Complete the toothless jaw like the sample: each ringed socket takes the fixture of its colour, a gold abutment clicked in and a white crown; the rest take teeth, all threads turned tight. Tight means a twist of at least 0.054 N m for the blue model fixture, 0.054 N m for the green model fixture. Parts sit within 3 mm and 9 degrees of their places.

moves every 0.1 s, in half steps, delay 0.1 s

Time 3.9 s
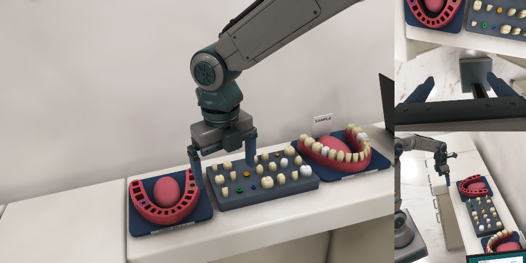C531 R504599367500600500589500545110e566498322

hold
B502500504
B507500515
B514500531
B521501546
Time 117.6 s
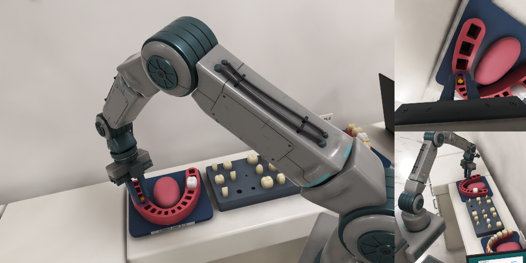C531 R445641400513598484572502569021e490532360

R531458508502498501500
R564464517503494503515
R596480528503494503500
R619494534503494503500
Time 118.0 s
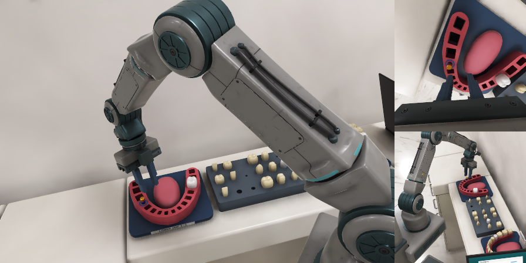C531 R455633403511598486570502571036e496525358

R625500535503492503500
R626500534505490503500
R625500535505490503500
R627500536505492503500
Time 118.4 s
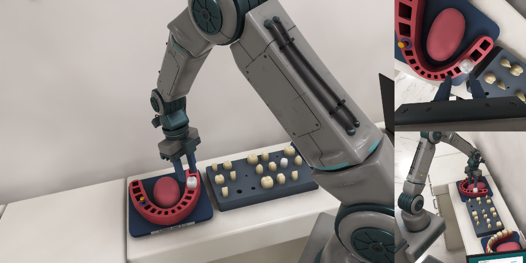C531 R482633410509599490566501576036e509515361

R627500536505492505500
R625500535505490505500
R625500535505490503500
R625500535505490503500
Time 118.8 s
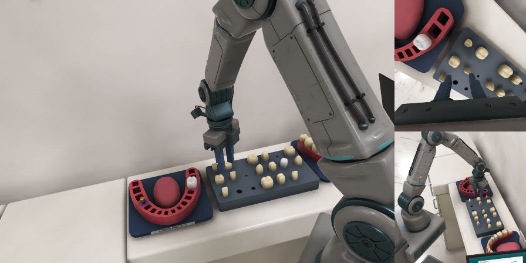C531 R510633418505600495560501580036e524509364

R626500534503492503500
R624500533503492503500
R613500532503492503500
R598500528503494503500
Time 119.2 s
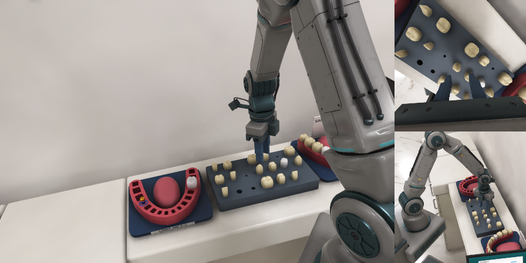C531 R537633425502600498555501584036e537507369

R573502522503494503500
R546504512503494503500
R521504506
hold
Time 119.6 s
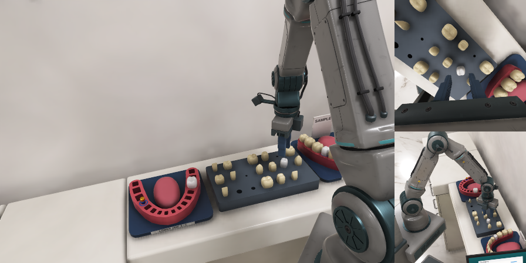C531 R551634429500600500551500586036e546507372

R500500500
hold
R500508500
R498528501
